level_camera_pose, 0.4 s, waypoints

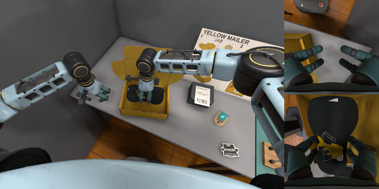R 19 548 330, -1 100 -2, 11 2 99, 76, tips 19 -45 131, 19 47 131, -19 47 131, -19 -46 131. L -213 532 296, 0 100 0, -99 0 13, 36, tips 19 26 110, 19 -26 110, -19 -26 111, -19 26 111. Base. Head 6 59. Camera 1468, 0 86 51, 100 0 0
R505637333499600498511502599076t500500500i500500500m500500500r500500500 L447633324500600500401500513036t500500500i500500500m500500500r500500500 B500500500 E500500

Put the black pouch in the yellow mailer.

R505643334499600498511502599074t500501500i500499500m500499500 L447633324499600500401499513036t500502500m500500501r500501500 E501500
